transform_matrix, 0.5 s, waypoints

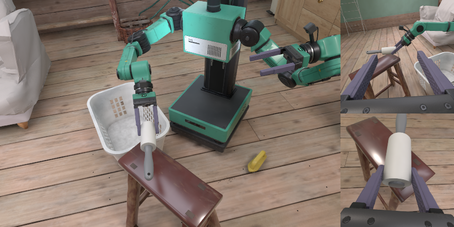R 670 57 609, 62 50 -61, 62 -78 -2, 51. L 392 322 802, 63 -77 -14, -77 -63 -3, 80. Camera 1066 459 1217, -58 -44 -69, -55 84 -7
right matrix: 0.484 0.622 0.616 0.670 0.369 -0.783 0.501 0.057 0.794 -0.015 -0.608 0.609; gripper: 0.051
left matrix: 0.069 -0.775 0.628 0.392 -0.124 -0.632 -0.765 0.322 0.990 -0.025 -0.140 0.802; gripper: 0.080

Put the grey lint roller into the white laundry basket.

right matrix: 0.595 0.188 0.782 0.626 0.097 -0.982 0.162 -0.129 0.798 -0.021 -0.602 0.652; gripper: 0.041
left matrix: 0.069 -0.774 0.629 0.392 -0.126 -0.632 -0.764 0.322 0.990 -0.027 -0.141 0.802
